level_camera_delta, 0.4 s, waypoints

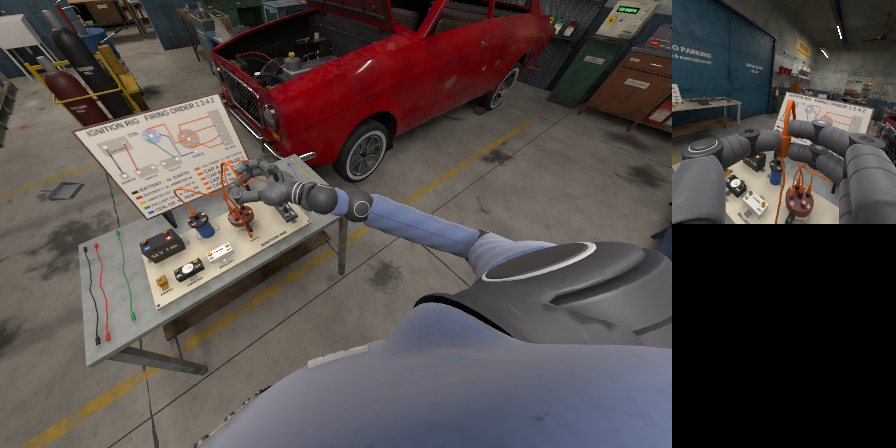R -282 420 493, -94 1 34, 34 -7 94, 5, tips 0 -14 157, 15 13 159, -15 15 160. Base. Camera 1722, 0 79 61, 100 0 0

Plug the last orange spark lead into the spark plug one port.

R500500500500500500495t500513492i500488494m500486493
